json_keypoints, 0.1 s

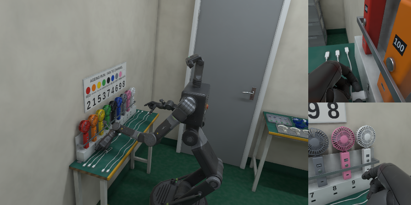R 438 -246 157, 67 34 -66, 67 -66 34, 72, tips 15 -12 123, 15 106 124, 6 44 74, -10 40 66, -21 39 60. L 618 334 29, 59 2 -80, 10 -99 4, 4, tips 14 -34 106, 19 -60 109, 6 -45 63, -11 -43 56, -22 -42 51. Base. Camera -196 1569 1023, 28 -88 -38, -94 -33 7
{"right": {"points": [358.0, -286.3, 236.1, 407.8, -215.5, 141.1, 469.1, -276.4, 172.3], "thumb": [15.1, -12.3, 123.0], "index": [15.4, 105.5, 123.8], "middle": [6.0, 43.7, 74.1], "ring": [-9.7, 40.2, 66.3], "little": [-21.1, 38.8, 59.9]}, "left": {"points": [546.6, 331.4, 125.5, 619.0, 322.3, 29.5, 616.7, 345.8, 28.4], "thumb": [13.8, -33.8, 105.7], "index": [18.6, -60.0, 108.6], "middle": [6.4, -45.0, 62.8], "ring": [-10.5, -42.7, 56.0], "little": [-22.2, -41.7, 50.7]}, "base": [0.0, 0.0, 0.000]}

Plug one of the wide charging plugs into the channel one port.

{"right": {"points": [358.9, -286.1, 235.8, 408.6, -215.5, 140.7, 469.9, -276.3, 171.8], "thumb": [14.9, -12.0, 123.1], "index": [15.6, 105.6, 124.2], "middle": [6.1, 43.7, 74.0], "ring": [-9.8, 40.2, 66.2], "little": [-20.9, 38.9, 60.0]}, "left": {"points": [554.8, 330.3, 127.4, 627.4, 322.7, 31.6, 625.4, 342.6, 30.7], "thumb": [21.8, -52.8, 95.7], "index": [22.4, -40.7, 95.3], "middle": [6.5, -45.0, 62.7], "ring": [-10.3, -42.9, 56.1], "little": [-21.8, -41.7, 50.7]}, "base": [0.2, 0.1, 0.000]}
